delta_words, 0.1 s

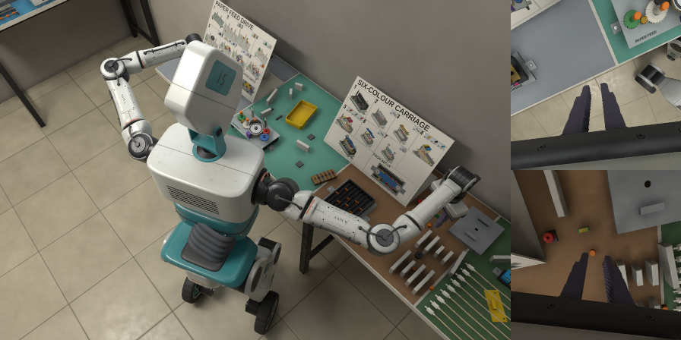R 544 1290 658, 0 100 0, 33 0 -94, 27. L -273 1213 1221, 0 100 0, 39 0 -92, 19. Base. Camera 2150, -5 82 57, 100 6 0

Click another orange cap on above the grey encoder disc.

R left 1 down 21 away 5 tipaway 0 B500500500
